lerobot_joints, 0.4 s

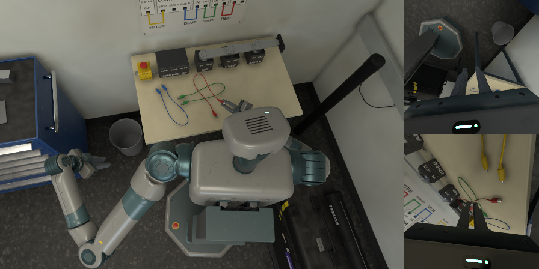R joints 16 33 -55 129 5 -59 -9, 510 -26 92, 66 50 -56, -75 36 -56, 12. L joints -52 28 69 126 91 -101 -59, 150 527 148, 28 -39 -88, 69 72 -10, 25. Torso joints 852. Base. Camera -160 185 1395, 35 -7 -93, 2 -100 8
{"right_j1.pos": 15.7, "right_j2.pos": 32.7, "right_j3.pos": -54.6, "right_j4.pos": 129.1, "right_j5.pos": 4.8, "right_j6.pos": -58.9, "right_j7.pos": -9.3, "right_grip.pos": 9, "left_j1.pos": -51.8, "left_j2.pos": 28.2, "left_j3.pos": 69.1, "left_j4.pos": 126.3, "left_j5.pos": 90.6, "left_j6.pos": -100.6, "left_j7.pos": -59.1, "left_grip.pos": 20, "t1.pos": 852.3, "forward.pos": 0.0, "left.pos": 0.0, "turn_left.pos": 0.0}

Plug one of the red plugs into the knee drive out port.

{"right_j1.pos": 22.1, "right_j2.pos": 42.3, "right_j3.pos": -62.0, "right_j4.pos": 124.1, "right_j5.pos": 2.2, "right_j6.pos": -31.8, "right_j7.pos": -25.4, "right_grip.pos": 0, "left_j1.pos": -42.9, "left_j2.pos": 34.9, "left_j3.pos": 54.0, "left_j4.pos": 133.4, "left_j5.pos": 91.8, "left_j6.pos": -97.9, "left_j7.pos": -47.0, "left_grip.pos": 20, "t1.pos": 852.1, "forward.pos": 0.1, "left.pos": -0.1, "turn_left.pos": 0.0}
